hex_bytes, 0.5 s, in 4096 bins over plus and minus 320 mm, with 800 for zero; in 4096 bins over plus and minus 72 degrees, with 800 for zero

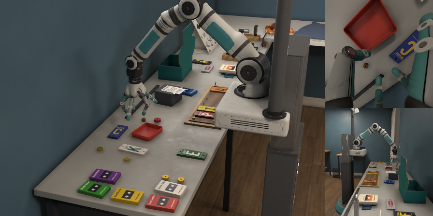R -135 985 2113, 0 100 1, -84 0 54, 70, tips 0 -43 147, 112 -37 129, 25 35 146, -26 35 147, -113 -37 129. Base. Camera 1078, 0 42 91, 100 1 0

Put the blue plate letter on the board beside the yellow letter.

A3B9258DA7FE80A6A38F0800800800800800800800800800800800800800800800800800800
